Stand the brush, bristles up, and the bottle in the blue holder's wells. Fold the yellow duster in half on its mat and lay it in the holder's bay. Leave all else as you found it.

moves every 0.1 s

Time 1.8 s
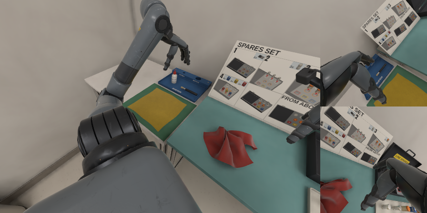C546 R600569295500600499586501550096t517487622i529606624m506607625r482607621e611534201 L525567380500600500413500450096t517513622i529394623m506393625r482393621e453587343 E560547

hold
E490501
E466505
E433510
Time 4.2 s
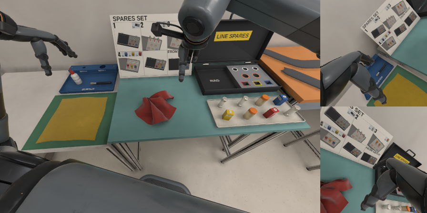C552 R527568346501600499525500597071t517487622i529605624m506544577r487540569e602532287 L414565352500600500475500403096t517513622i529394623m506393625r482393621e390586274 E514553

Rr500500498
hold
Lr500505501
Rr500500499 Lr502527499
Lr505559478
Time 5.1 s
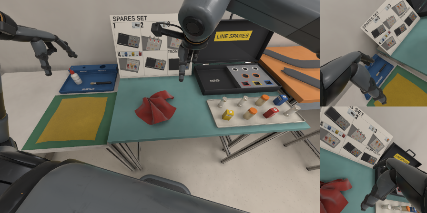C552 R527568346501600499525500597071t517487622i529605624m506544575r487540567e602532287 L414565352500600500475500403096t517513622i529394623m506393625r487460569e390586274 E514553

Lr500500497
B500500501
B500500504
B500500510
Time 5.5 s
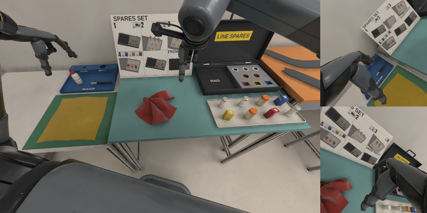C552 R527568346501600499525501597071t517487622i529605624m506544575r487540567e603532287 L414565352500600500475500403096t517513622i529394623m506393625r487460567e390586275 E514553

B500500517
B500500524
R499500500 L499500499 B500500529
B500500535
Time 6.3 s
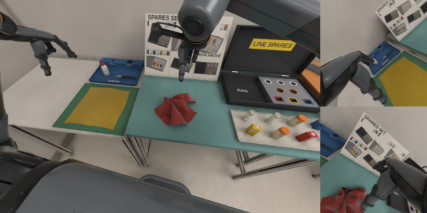C552 R527568346501600499525501597071t517487622i529605624m506544575r487540567e604532285 L414565352500600500475500403096t517513622i529394623m506393625r487460567e391586276 E514553

B500500558
L500500499 B500500563
B500500567
R499499499 B500500570
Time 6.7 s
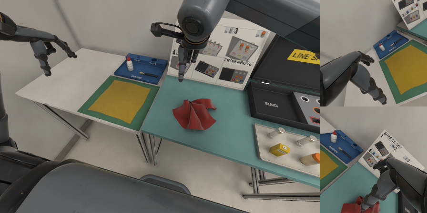C552 R526568346501600499525501597071t517487622i529605624m506544575r487540567e604532285 L414565351500600500475500403096t517513622i529394623m506393625r487460567e392586277 E514553

B500500573
B500500577
L499499499 B500500579
B500500581
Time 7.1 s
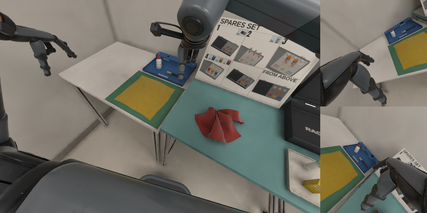C552 R526568346501600499525501597071t517487622i529605624m506544575r487540567e604532284 L414565351500600500475500403096t517513622i529394623m506393625r487460567e392586277 E514553

R500500500 B500500583
L500500500 B500500584
B500500584
B500500585
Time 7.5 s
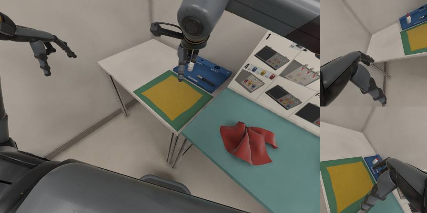C552 R526568346501600499525501597071t517487622i529605624m506544575r487540567e604532284 L414565351500600500475500403096t517513622i529394623m506393625r487460567e392586277 E514553

B500500585
B500500584
B500500583
B500500582
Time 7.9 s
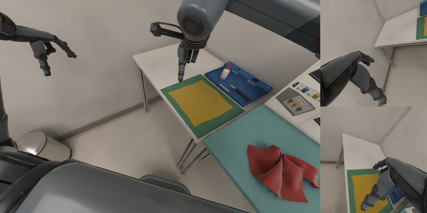C552 R526568346501600499525501597071t517487622i529605624m506544575r487540567e604532284 L414565351500600500475500403096t517513622i529394623m506393625r487460567e392586277 E514553

B500500581
B500500578
B500500575
B500500572
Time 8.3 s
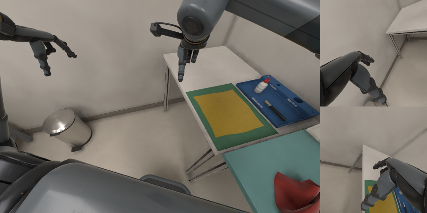C552 R526568346501600499525501597071t517487622i529605624m506544575r487540567e604532285 L414565351500600500475500403096t517513622i529394623m506393625r487460567e392586277 E514553

B500500569
B500500565
B500500560
L501500500 B500500556
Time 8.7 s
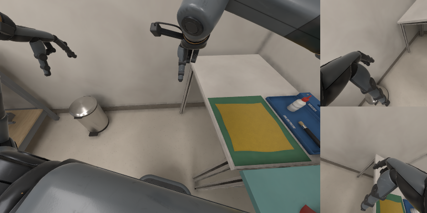C552 R526568346501600499525501597071t517487622i529605624m506544575r487540567e604532285 L414565351500600500475500403096t517513622i529394623m506393625r487460567e392586276 E514553

B500500551
R501500499 B500500547
L501499500 B500500542
R501500500 B500500536
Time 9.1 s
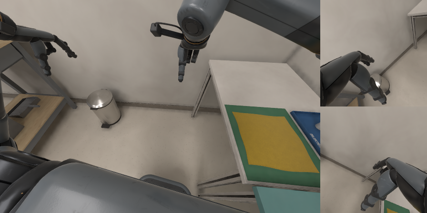C552 R526568346501600499525501597071t517487622i529605624m506544575r487540567e603532286 L414565351500600500475500403096t517513622i529394623m506393625r487460567e391586276 E514553

B500500530
L501500500 B500500524
B500500518
B500500513
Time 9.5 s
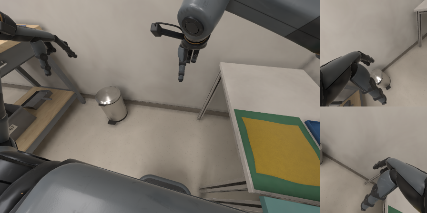C552 R527568346501600499525501597071t517487622i529605624m506544575r487540567e603532287 L414565352500600500475500403096t517513622i529394623m506393625r487460567e391586275 E514553

R502500499 L501500500 B500500507
B503500502
B514500500
R500500502 B530500499
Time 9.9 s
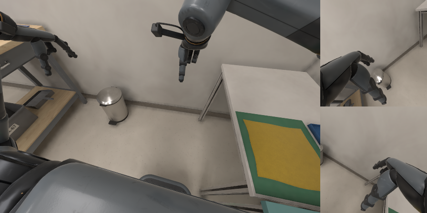C552 R527567346501600500525500597071t517487622i529605624m506544575r487540567e603532287 L414565352501600501475501403096t517513622i529394623m506393625r487460567e390586274 E514553

L501502505 B543500499
B550500499
B549500499
B541500500
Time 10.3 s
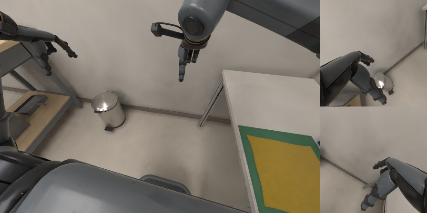C553 R527568345501600499525501597071t517487622i529605624m506544575r487540567e602532284 L414566351500600500475500403096t517513622i529394623m506393625r487460567e390585271 E514553

B528500500
B512500499
B502500489
B501500472
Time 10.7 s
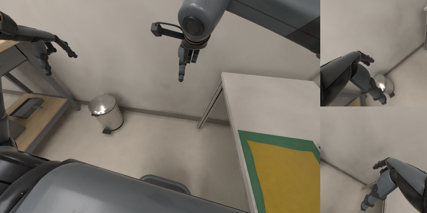C552 R527567346501600499525501597071t517487622i529605624m506544575r487540567e602532289 L414565352501600500475500403096t517513622i529394623m506393625r487460567e390586273 E514553

R502499498 L502499499 B502500455
B503500451
B503500460
B501500480
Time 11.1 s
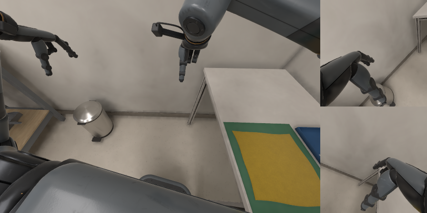C553 R527568345500600499525501597071t517487622i529605624m506544575r487540567e601532287 L414565352500600500475500403096t517513622i529394623m506393625r487460567e389585273 E514553

B500500496
R496499499 L496500498 B500500502
B500500500
B500500496
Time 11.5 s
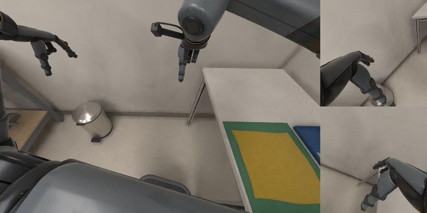C552 R527568346501600499525501597071t517487622i529605624m506544575r487540567e603532287 L414565352500600500475500403096t517513622i529394623m506393625r487460567e391586274 E514553

B501500493
R501499499 B501500491
B500500490
B500500489
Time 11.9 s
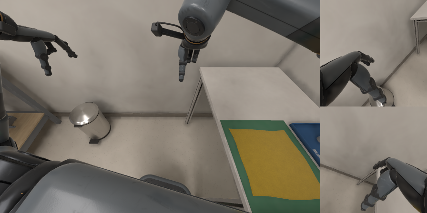C552 R527568346501600499525501597071t517487622i529605624m506544575r487540567e602532287 L414565352500600500475500403096t517513622i529394623m506393625r487460567e390586274 E514553

B501500488
B501500487
B501500486
B501500485
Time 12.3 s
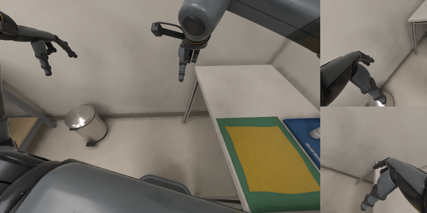C552 R527568346501600499525501597071t517487622i529605624m506544575r487540567e602532288 L414565352500600500475500403096t517513622i529394623m506393625r487460567e390586273 E514553

B501500485
B501500484
B501500484
B501500483
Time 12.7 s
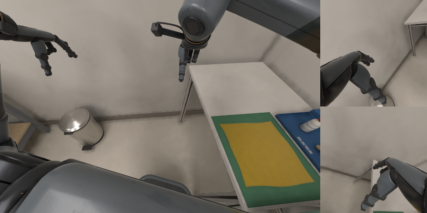C552 R527568346501600499525501597071t517487622i529605624m506544575r487540567e602532288 L414565352500600500475500403096t517513622i529394623m506393625r487460567e390586273 E514553

B501500483
B502500482
B502500483
B501500483
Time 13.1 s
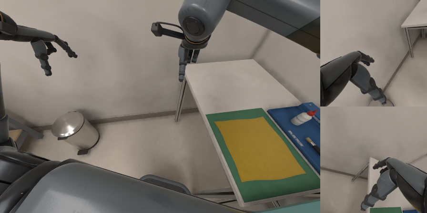C552 R527568346501600499525501597071t517487622i529605624m506544575r487540567e602532288 L414565352500600500475500403096t517513622i529394623m506393625r487460567e390586273 E514553

B501500483
B501500483
B501500484
B501500485
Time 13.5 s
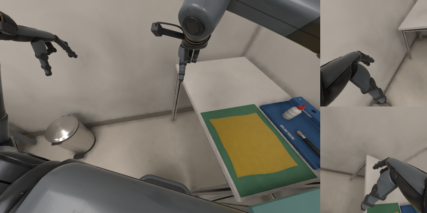C552 R527567346501600499525501597071t517487622i529605624m506544575r487540567e602532288 L414565352500600500475500403096t517513622i529394623m506393625r487460567e390586273 E514553

B501500485
B501500486
B501500487
B501500488
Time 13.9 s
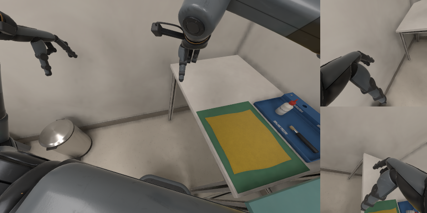C552 R527567346501600499525501597071t517487622i529605624m506544575r487540567e602532288 L414565352500600500475500403096t517513622i529394623m506393625r487460567e390586274 E514553

B501500489
B500500491
B500500492
B501500493
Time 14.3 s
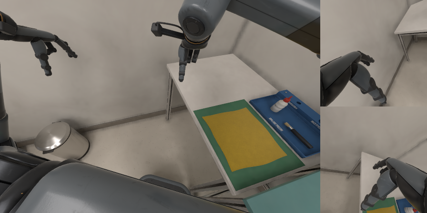C552 R527567346501600499525500597071t517487622i529605624m506544575r487540567e602532288 L414565352500600500475500403096t517513622i529394623m506393625r487460567e390586274 E514553

B501500495
B500500497
B500500498
hold
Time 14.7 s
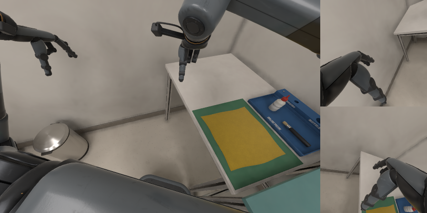C552 R527567346501600499525500597071t517487622i529605624m506544575r487540567e603532287 L414565352500600500475500403096t517513622i529394623m506393625r487460567e390586274 E514553

hold
hold
hold
hold
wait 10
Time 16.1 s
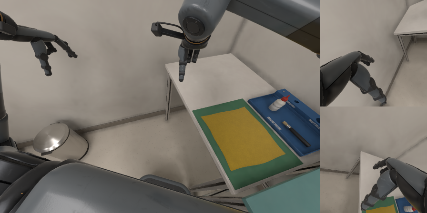C552 R527567346501600499525501597071t517487622i529605624m506544575r487540567e602532287 L414565352500600500475500403096t517513622i529394623m506393625r487460567e390586274 E514553

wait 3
E497500
E480500
E450499
E416499
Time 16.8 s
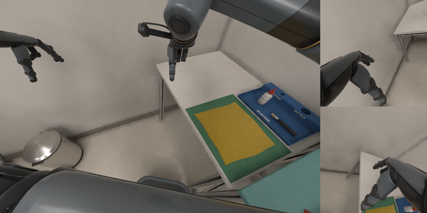C552 R513568347501600499512501599071t517487622i529605624m506544575r487540567e595532299 L400565340500600500487500401096t517513622i529394623m506393625r487460567e386586260 E507553

E389498
E375498
E378497
E396498
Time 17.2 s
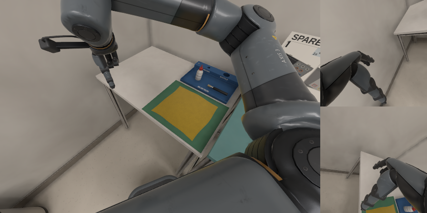C552 R455568336501600500461501592071t517487622i529605624m506544575r487540567e551532335 L362565273500600500539500408096t517513622i529394623m506393625r487460567e390586197 E477552

E428498
hold
hold
hold
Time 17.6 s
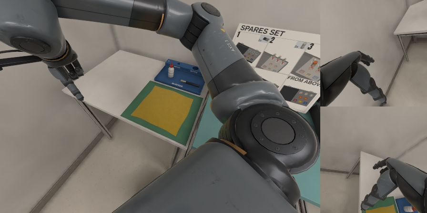C551 R437568325501600500445501583071t517487622i529605624m506544575r487540567e531532342 L357566246500600500555500417096t517513622i529394623m506393625r487460567e398586176 E466552

hold
hold
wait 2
B496500495
B486500481
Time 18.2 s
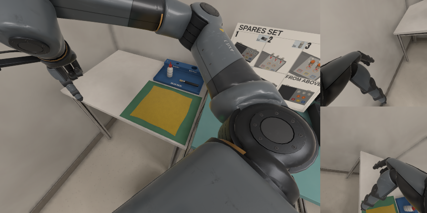C552 R437568325501600500444501583071t517487622i529605624m506544575r487540567e530532342 L357566245500600500555500417096t517513622i529394623m506393625r487460567e399586175 E466552

R502499499 B475501464
L504497499 B469501454
R504498499 B471501458
L500500500 B481501473
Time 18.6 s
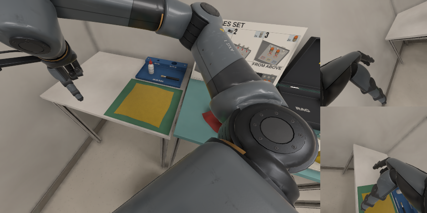C551 R437567325500600500444500583071t517487622i529605624m506544575r487540567e528532344 L357565246500600501555501417096t517513622i529394623m506393625r487460567e397586176 E466552

B494500489
R495502502 L495503501 B503500491
B507500477
R501500501 L501500502 B509500458
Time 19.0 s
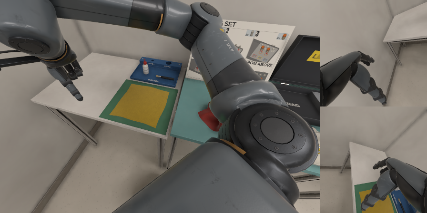C551 R437568325501600500444501583071t517487622i529605624m506544575r487540567e530532342 L357566245500600501555500417096t517513622i529394623m506393625r487460567e400586174 E466552

B511500444
B512499436
R500501502 L500500502 B514499430
B514499429
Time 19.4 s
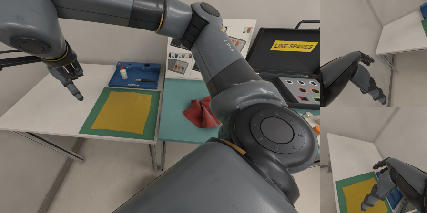C551 R437568325501600500444501583071t517487622i529605624m506544575r487540567e529532342 L357566246500600500555500417096t517513622i529394623m506393625r487460567e401586172 E466552

R501499500 B514499430
B514499433
B513499440
B510500449
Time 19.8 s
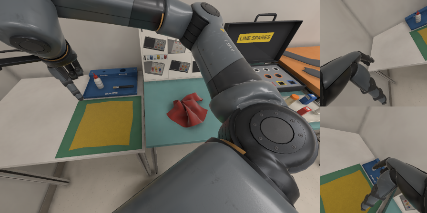C552 R437568325501600500444501583071t517487622i529605624m506544575r487540567e529532342 L357566246500600500555500417096t517513622i529394623m506393625r487460567e400586173 E466552

B507500462
R500499498 L500499497 B505500477
B502500491
R498500498 L500500497
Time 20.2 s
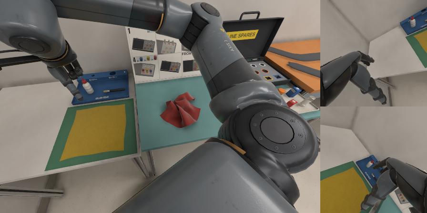C552 R437568325501600500444501583071t517487622i529605624m506544575r487540567e531532342 L357565245500600500555500417096t517513622i529394623m506393625r487460567e398586176 E466552

R499500498
hold
L500500501
hold
